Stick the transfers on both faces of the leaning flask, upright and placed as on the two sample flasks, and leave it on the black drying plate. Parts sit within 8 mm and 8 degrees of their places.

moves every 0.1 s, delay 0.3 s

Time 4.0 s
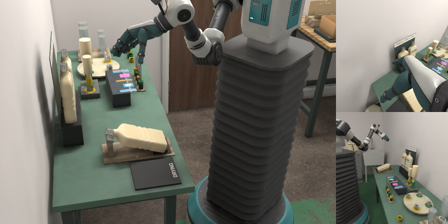C532 R469632541458574448423502564096t515488623i521606624m504606625r487607622l472604602e539654599

hold
Rm500499500
Ri498500500m500488501r500494501l500499500
Ri496500500m500457488r500467498l502482507
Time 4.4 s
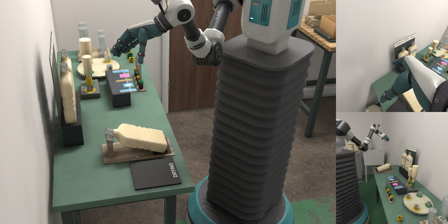C532 R468632541458574447423502564096t515488623i521606624m504606625r487607622l472604602e539654599

Ri495500500m502442464r502439474l505451500
Rm502457455r502446453l507438474
Ri498500500m502481466r504471452l505458454
Rr502493474
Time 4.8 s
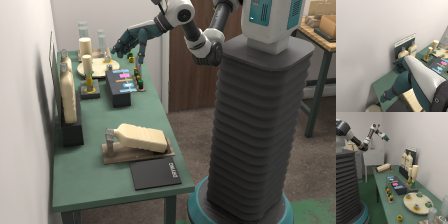C532 R469632541458574447423502564081t515488623i517606624m504562612r486569617l473581609e539654599

Rm500498493r500499492l501500481
Rm500500496r500500495l501500493
R498502503501503501500t500510501i500490501
R490510511504511503500t500512501i500489501
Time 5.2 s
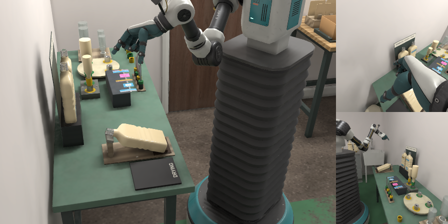C532 R469632541458574447423502564071t515488623i515605624m506543577r490540571l478539563e539654599

R482519520509519505500t500507501i500492501
R476525529512525509500t500502500i500497500
R475526536515527513500t500502500
R476522541517527516500t500502500
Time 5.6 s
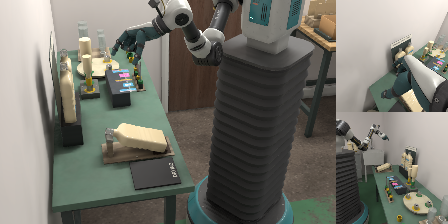C532 R464636546449575459433495574056t515498624i515595625m506544575r490540567l479539560e540655599

R479516543519526519500
R482511544521523522500
R485505542523520524500
R487501541524517524500
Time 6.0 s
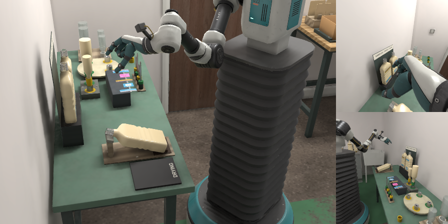C532 R452646564425566501470465589054t515500624i516593625m506544575r490540567l479539560e541658601

R489499537525513525500
R492497534526510525500
R494496530527508524500
R494496527528506524500
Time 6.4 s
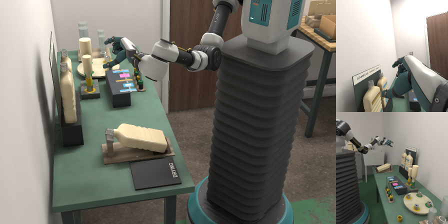C532 R445646584412525540512430570054t515500624i516593625m506544575r490540567l479539560e538663607

R495498524529503523500
R495500523531501522500
R495502521531499520500
R495505521532498519500
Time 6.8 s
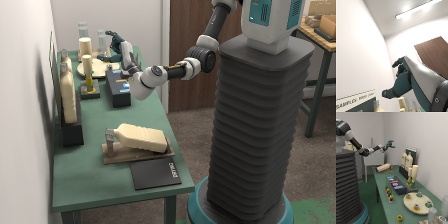C532 R442644595415477547542416535054t515500624i516593625m506544575r490540567l479539560e533669617

R495508521533497517500
R495510522533496516500
R495512523533496515500
R495513526534495514500
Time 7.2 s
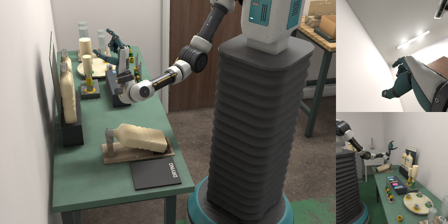C532 R440645603423442527561421502054t515500624i516593625m506544575r490540567l479539560e527675633

R495514528535494512500
R496515529535494511500
R497514529535493510500
R499513530535493509500
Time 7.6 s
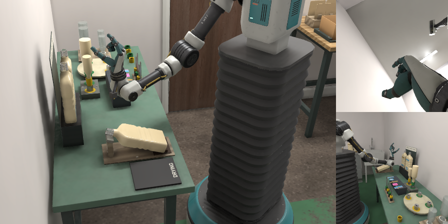C532 R438651612436424487576441472054t515500624i516593625m506544575r490540567l479539560e519676653

R500513530535492508500
R501514529536491507500
R503514527535491505500
R506515526536491504500
